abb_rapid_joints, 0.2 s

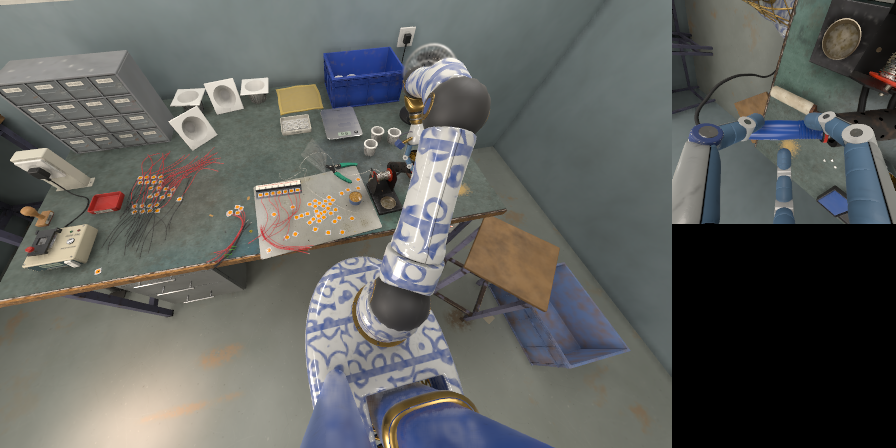R joints 30 43 11 75 -29 87 -3, 456 -268 922, -48 -21 -85, 87 -21 -44, 52, tips 0 -34 147, 30 18 147, -28 16 148. Torso joints 474. Base. Camera 4 136 1481, 48 -11 -87, -22 -98 0
MoveAbsJ [29.6,43.3,11.4,75.1,-28.7,87.4,-2.5], vmax, fine, tool0;
g_MoveTo 51.5;
Set_thumb [0.0,-33.9,146.7];
Set_index [30.2,17.7,147.2];
Set_middle [-27.9,16.4,148.4];
Set_torso [473.9];
Set_base [0.0,0.0,0.0];

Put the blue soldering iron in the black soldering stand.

MoveAbsJ [28.3,43.3,11.5,70.9,-28.2,91.5,-3.3], vmax, fine, tool0;
g_MoveTo 51.0;
Set_thumb [0.0,-33.7,146.6];
Set_index [29.2,17.6,146.5];
Set_middle [-27.6,16.1,148.3];
Set_base [0.1,0.1,0.0];
